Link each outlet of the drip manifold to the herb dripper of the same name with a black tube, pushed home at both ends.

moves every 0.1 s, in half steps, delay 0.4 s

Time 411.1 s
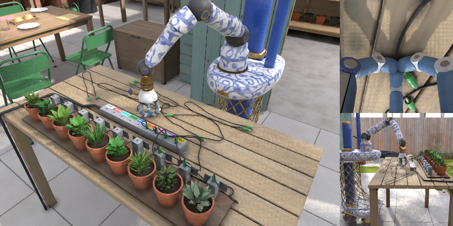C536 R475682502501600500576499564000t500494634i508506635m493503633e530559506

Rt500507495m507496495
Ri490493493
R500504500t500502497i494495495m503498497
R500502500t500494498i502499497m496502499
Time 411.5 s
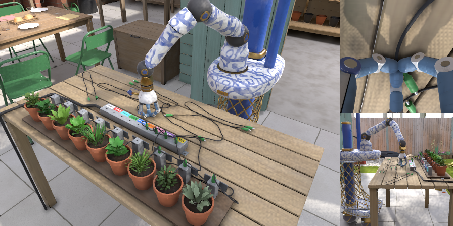C536 R475682502501600500576499564000t500494634i508506634m493504633e529559506

Rt500488499i507503498m492505500
Rt500488500i508504499m491506501
Rm492505501
Rt500498500m497502501
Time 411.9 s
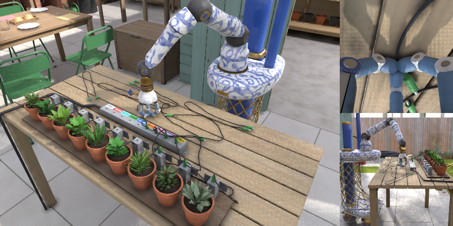C536 R475682502501600500576499564000t500494634i508506634m493504632e530559506

Ri501500500
hold
hold
hold
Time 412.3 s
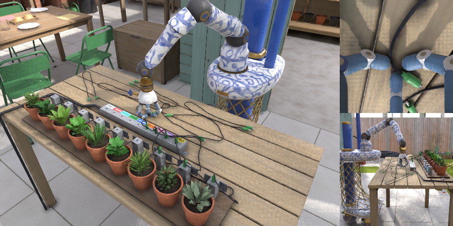C536 R475683502501600500576499564020t500481633i515509632m484509632e529559506

hold
R503498500500486500500
R506498501500474500500
R507500503501480502500
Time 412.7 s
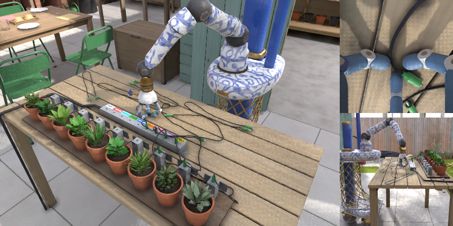C536 R475683502501600500576499564021t500482633i516509632m484509633e529559506

R506504501
hold
hold
hold
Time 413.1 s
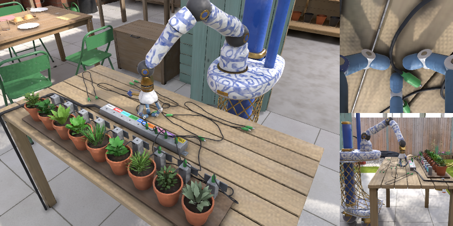C536 R475682502501600500568499573021t500482633i516509632m484509633e529558507

Rt500505500i496498500m504497500
hold
Rt500505500i496498500m504497500
Rt500504500i496498500m504498500
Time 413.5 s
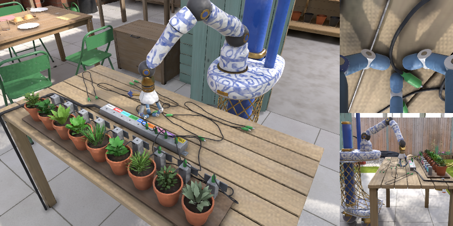C536 R476683502500600500567500574020t500482633i516509632m485509633e530558507

Rt500504500i496498500m504498500
Rt500504500i496498500m504498500
Rt500504500i496498500m504498500
Rt500505500i496498500m504497500
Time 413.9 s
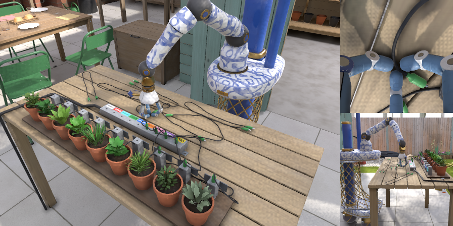C536 R476683502500600500567500574011t500487632i512507632m489506632e530558506

Rt500505500i495497500m505497500
Rt500500499i495497499m501499499
R501504502t500502498i498498498m502498498
Rt500505497i495497496m506496496
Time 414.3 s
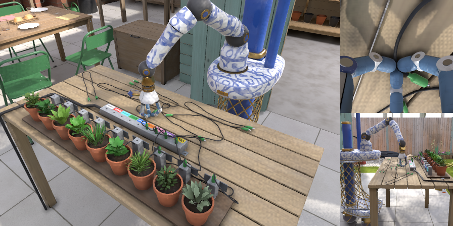C536 R476683502500600500567500574004t500491633i509505633m491505633e530558507

Rt500508496i492496494m509495494
Rt500509495i491495493m510494493
R500498500t500508495
R500492503
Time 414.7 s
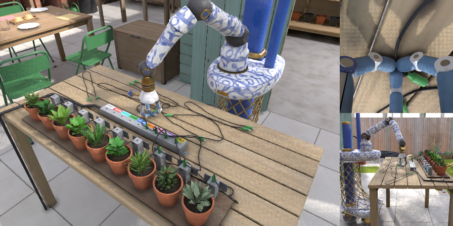C536 R476683503500600500567500574003t500491633i508505634m492505633e530558507

R497480502
R496466501
R496458498
R495456496499500498500
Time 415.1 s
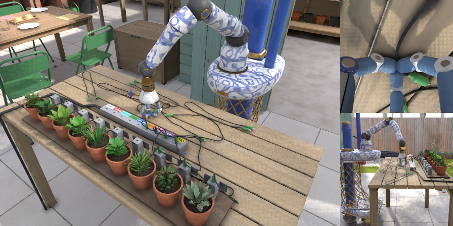C536 R476682503500600500567500574000t500493633i508504633m494504633e530558507

R493466497
R496484501
hold
hold
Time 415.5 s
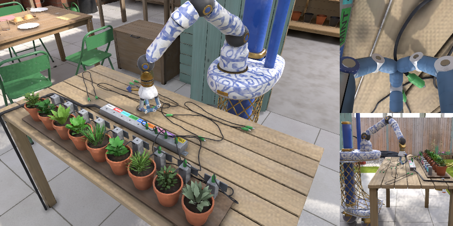C536 R475675502500600500567500574000t500493633i508504633m494503632e532554507

hold
hold
R498508501500512500500
R497516502500526500500
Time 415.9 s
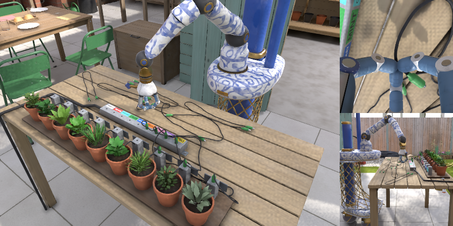C536 R474672502501600500567500574000t500493633i509505633m495503632e533552508

R497520502500532500500
R498522504500530500500
R497520507500530500500
R497520507500532500500
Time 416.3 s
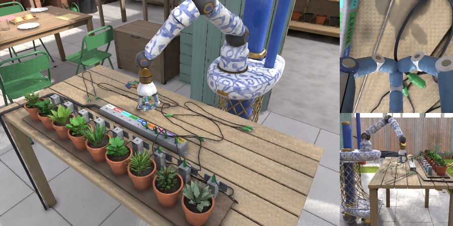C536 R474673503501600500572500569000t500493633i509505633m495503632e533553508

R498520504500532500500
R498520504500528500500
R497520502500516500500
R498516501500506500500
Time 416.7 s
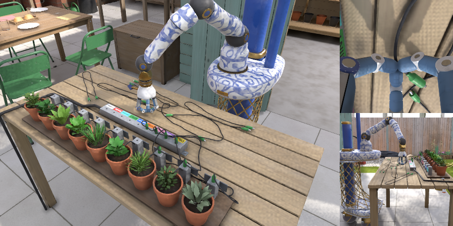C536 R473677504501600500586500551000t500493633i509505633m495503632e532556506

R500510500
R500502500
hold
hold
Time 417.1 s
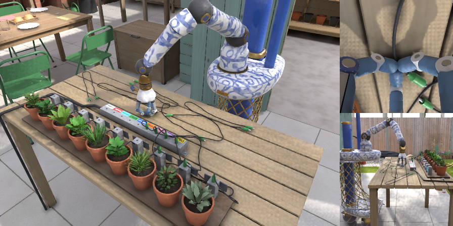C536 R473682504501600500593499536000t500493633i508505633m495503632e530560504

Rt500506496m506497495
Rt500500497i496497496m501500497
Rt500490499i506503498m491505499
Rt500483501i512507500m485509500
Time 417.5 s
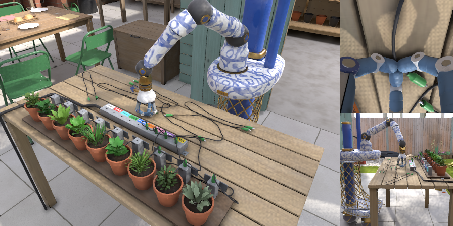C536 R473683504501600500594500535000t500493633i508505633m495503632e530561504

Rt500483501i513508501m484510502
Rm490507501
Rt500497499i504502500
Rm499501500
hold
